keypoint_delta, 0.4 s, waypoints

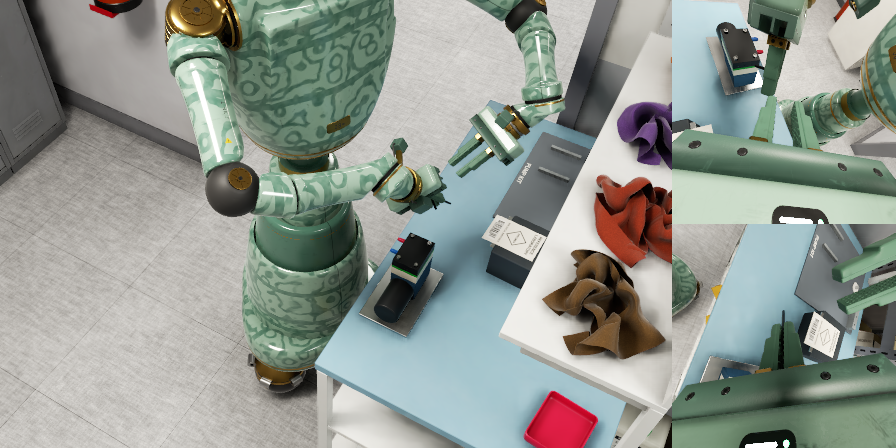R 219 1145 1007, 57 72 39, 76 -64 8, 3. L 261 1088 1046, -73 63 -27, -47 -16 87, 20. Base. Camera 1296, 1 77 63, 100 -1 0

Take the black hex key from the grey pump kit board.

R475439458450534464450550464 L449552503468459449576453379 B500500500
